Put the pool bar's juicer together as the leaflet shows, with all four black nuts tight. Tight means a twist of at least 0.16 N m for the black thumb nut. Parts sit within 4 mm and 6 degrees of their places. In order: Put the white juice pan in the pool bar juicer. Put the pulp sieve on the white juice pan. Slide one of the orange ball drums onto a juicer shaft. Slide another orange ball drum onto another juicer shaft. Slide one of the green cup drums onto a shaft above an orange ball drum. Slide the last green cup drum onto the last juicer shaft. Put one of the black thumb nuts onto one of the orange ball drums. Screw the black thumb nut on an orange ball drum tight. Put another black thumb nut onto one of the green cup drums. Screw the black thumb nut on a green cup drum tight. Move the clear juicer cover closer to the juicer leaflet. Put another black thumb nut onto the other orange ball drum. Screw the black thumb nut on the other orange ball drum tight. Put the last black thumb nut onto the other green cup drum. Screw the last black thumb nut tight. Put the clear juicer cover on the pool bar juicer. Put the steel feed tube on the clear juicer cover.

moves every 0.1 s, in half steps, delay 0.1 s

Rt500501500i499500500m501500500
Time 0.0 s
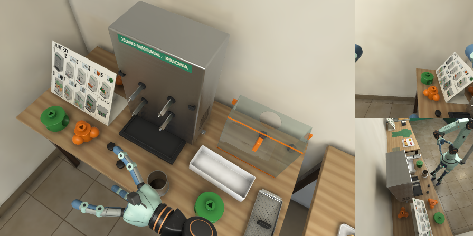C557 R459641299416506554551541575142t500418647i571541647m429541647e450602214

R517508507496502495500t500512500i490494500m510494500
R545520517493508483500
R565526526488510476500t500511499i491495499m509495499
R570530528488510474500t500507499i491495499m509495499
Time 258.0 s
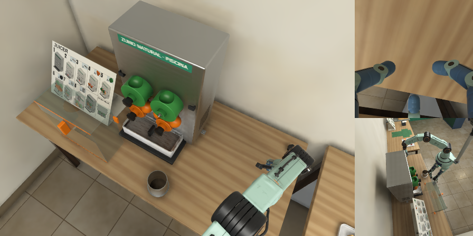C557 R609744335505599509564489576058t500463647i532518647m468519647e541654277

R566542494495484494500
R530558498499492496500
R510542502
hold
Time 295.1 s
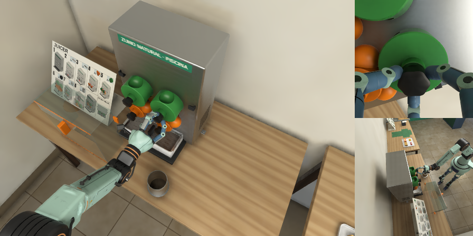C557 R484694376552500585573448455033t500475645i521513646m480512645e430633264

R494498500556500591500
R494496500555498590500
R494496500554498588500
R494496500554500588500
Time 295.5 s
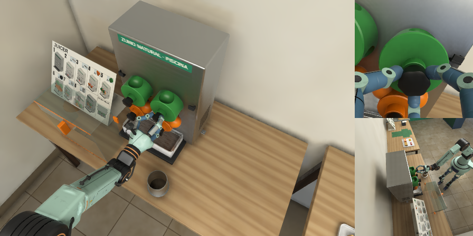C557 R484695376552500586582527450033t500475645i521513646m480512645e430634264

R496496498555500590500
R496496498554500588500
R496496498555500590500
R496496498551500585500
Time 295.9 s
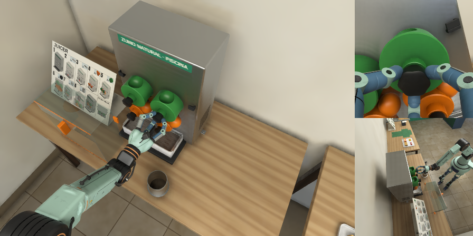C557 R484695376552500586542587475033t500475645i522513646m480512645e430634264

R496496498532500554500i471479479
R497498497511500517500
hold
hold
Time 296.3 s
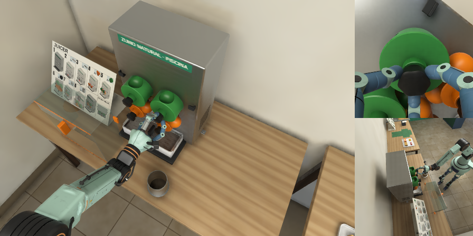C557 R484694376552499586503600499033t500475645i522513646m480512645e430634264

R497496497499500498500t500519492i477484486m520486488
R499496498499500496500t500507498i492494497m507495497
R499498498498500494500t500499500i501500500m499500500
R499498498495500491500t500497500i502501500m498501500
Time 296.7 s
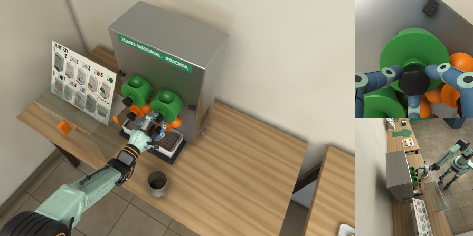C557 R484694376552499586503600499034t500475646i522513646m480512645e430634264

R499498498488500479500t500495500i504502500m496502500
R499498498478500461500t500493500i505502500m493504500
R500500500463500437500t500495501i505502500m493504501
R501500502451500421500
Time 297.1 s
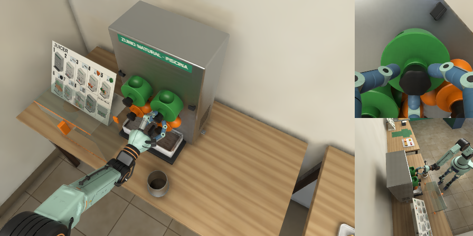C557 R484694376552499586527595485046t500468646i527516646m474515646e430633264

R500500500449500415500m498501501
R500500500448500411500
R500500500447500409500
R500500500446500412500
